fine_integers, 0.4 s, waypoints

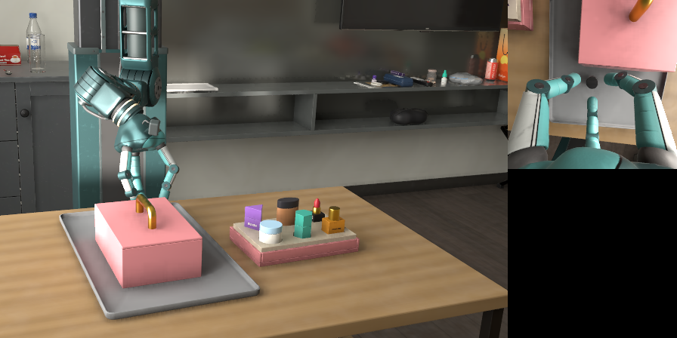R 392 -47 67, 41 5 -91, -35 -91 -21, 42, tips 0 -29 153, 25 15 152, -25 15 153. Base. Camera 1623 -352 514, -88 38 -29, 38 92 5
39194,-4723,6651,-28845,5891,-5962,4188,0,-2919,15264,2530,1461,15242,-2539,1466,15272,0,0,0

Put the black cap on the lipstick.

39384,-4658,5268,-28853,5894,-5958,4053,0,-2774,15263,2444,1396,15239,-2404,1351,15270,-14,0,0
